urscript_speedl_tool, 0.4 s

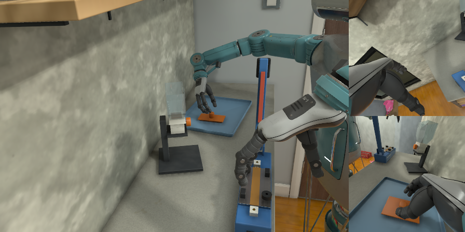R 121 554 1162, 42 87 -26, -53 0 -85, 46, tips 15 17 125, 21 77 125, 4 77 125. L 146 303 377, 0 100 0, 100 0 -2, 96, tips 15 12 123, 21 -106 124, 4 -106 125. Base. Camera 619, -3 45 89, 100 7 0

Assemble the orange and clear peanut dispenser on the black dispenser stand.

speedl(in_tool([-0.025, -0.001, 0.042, 0.01, 0.02, -0.03]), a=5) # right
rq_move(156) # right
set_thumb([0.000, 0.013, 0.000]) # right
set_index([0.000, -0.011, 0.000]) # right
set_middle([0.000, -0.012, 0.000]) # right
speedl(in_tool([0.000, 0.000, 0.000, 0.00, 0.00, 0.00]), a=5) # left
rq_move(0) # left
set_thumb([0.000, 0.000, 0.000]) # left
set_index([0.000, 0.000, 0.000]) # left
set_middle([0.000, 0.000, 0.000]) # left
set_base([0.000, 0.000, 0.000])
